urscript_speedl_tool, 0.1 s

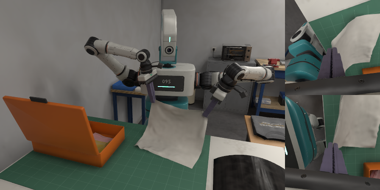R 54 433 1094, 20 98 0, -52 11 -85, 2. L 311 448 938, -31 90 30, -53 11 -84, 2. Base. Camera 629, 0 34 94, 100 1 0

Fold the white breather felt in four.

speedl(in_tool([0.011, 0.065, 0.016, 0.00, 0.00, 0.00]), a=5) # right
rq_move(255) # right
speedl(in_tool([0.009, 0.069, 0.002, 0.00, 0.00, 0.00]), a=5) # left
rq_move(246) # left
set_base([0.000, 0.000, 0.00])
